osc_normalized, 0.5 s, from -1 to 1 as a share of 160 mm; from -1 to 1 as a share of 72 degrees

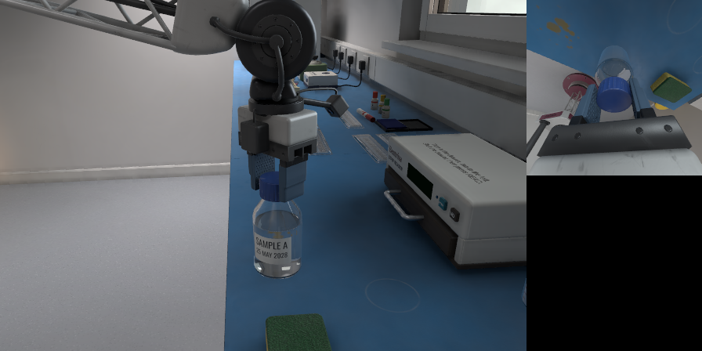R 761 646 133, 0 0 -100, 99 -11 0, 45. Camera 1093 250 356, -62 69 -38, 75 66 -2

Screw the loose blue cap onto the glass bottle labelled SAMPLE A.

[0.002, 0.000, 0.059, 0.000, 0.000, -0.342, -0.24]
